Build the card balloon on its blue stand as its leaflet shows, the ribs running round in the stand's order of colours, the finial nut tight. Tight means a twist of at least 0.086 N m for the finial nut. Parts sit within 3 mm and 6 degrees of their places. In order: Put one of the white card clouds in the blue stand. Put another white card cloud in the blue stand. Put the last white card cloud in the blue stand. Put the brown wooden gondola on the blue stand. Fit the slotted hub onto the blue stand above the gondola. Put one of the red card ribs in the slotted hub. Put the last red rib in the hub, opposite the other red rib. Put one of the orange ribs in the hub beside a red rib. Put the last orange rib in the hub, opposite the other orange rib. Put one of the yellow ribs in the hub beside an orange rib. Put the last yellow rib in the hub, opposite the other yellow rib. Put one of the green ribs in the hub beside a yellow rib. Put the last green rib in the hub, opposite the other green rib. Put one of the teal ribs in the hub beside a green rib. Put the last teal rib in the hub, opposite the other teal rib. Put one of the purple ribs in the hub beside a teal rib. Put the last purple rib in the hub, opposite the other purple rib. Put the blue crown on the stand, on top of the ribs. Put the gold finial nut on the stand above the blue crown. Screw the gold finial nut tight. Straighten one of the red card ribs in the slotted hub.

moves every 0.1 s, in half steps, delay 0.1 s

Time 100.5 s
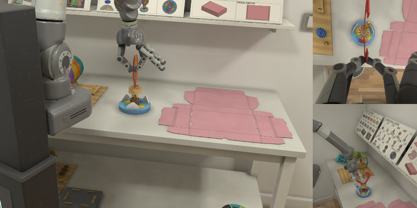C524 R482612588507599511599494492000t500490674i530626656m500510675r470627655e434484514

R501500521482502502500
R501500509491500501500
hold
hold
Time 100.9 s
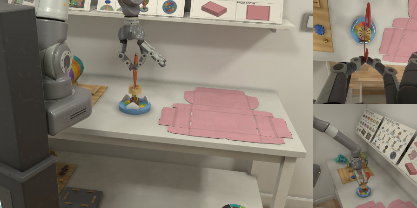C524 R482612592506600497600494493000t500490674i530626656m500510675r470627655e435488524

hold
hold
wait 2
R497502502499500498500
R495506503498502497500
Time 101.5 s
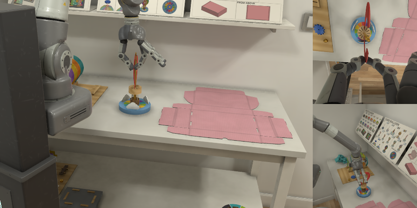C524 R482612592506600497600494493000t500490674i530626656m500510675r470627655e435488524

R495508503498502497500
R497510502498502497500
R498510501
R500510500
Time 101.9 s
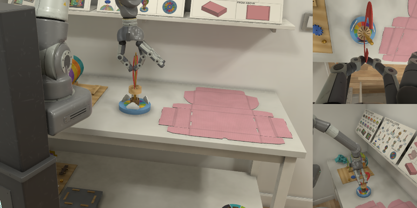C524 R481614593509600495599491491000t500490674i530626656m500510675r470627655e434488526

R499510498
R501508497
hold
hold
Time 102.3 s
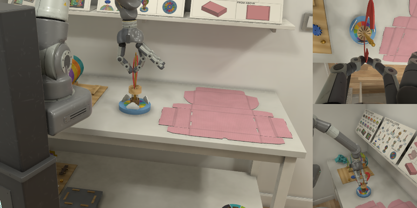C524 R481615593509600495599491491000t500490674i530626656m500510675r470627655e434489527

R500500500
hold
Rt500508497i500502498m500493498
Rt500503499i500501499m500498499
Rt500499500i500501500m500499500
Rt500500499m500499500
Rt500501500
Ri500500501
Ri500501500m500498499
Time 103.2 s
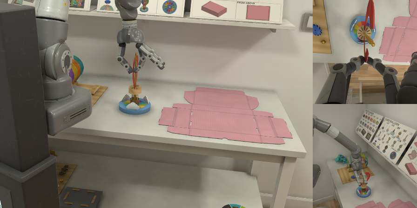C524 R481615593509600495599491491000t500489675i530626656m500511676r470627655e434489527

Rt500500499m500499499
hold
Ri500500501
Ri500501500m500498499
hold
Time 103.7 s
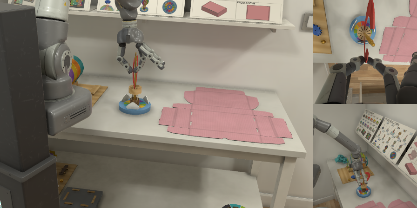C524 R481615593509600495599491491000t500488674i530626655m500512676r470627655e434489527

Rm500498499
Rt500501500i500499501
R501498497i500498502
R498490482t500502500
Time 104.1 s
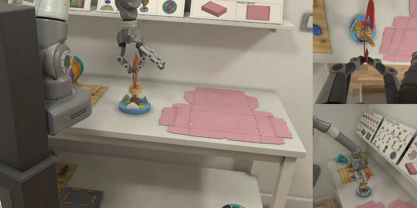C524 R481615593509600495599491491000t500488675i530626656m500511675r470627655e434489527

R495482465500498500500i500500501m500498499
R490474466502496499500
R483470477501492497500t500502499i500501499
R464468499500484496500t500501499
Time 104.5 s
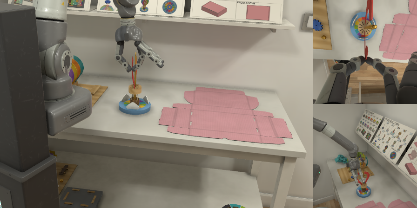C524 R480611587510599496599490494000t500489675i530625657m500511675r470627655e433486520

R443470519501476494500t500496500m500501501r500499501
R424468541502466492500t500495501m500502502
R411470554502458492500t500495501i500502498m500503502r500498501
R404480558503456493500m500502502r500499501
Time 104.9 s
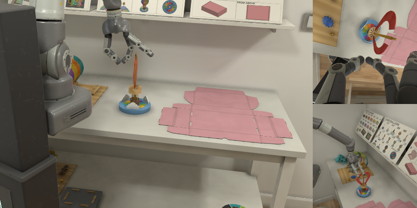C524 R466604592515599501598485515003t500486675i530623659m500512676r470626656e429484513

R401492560502456496500t500498501
R397504562502454499500i500503497m500501501
R396516563501454502500
R396522563500454504500
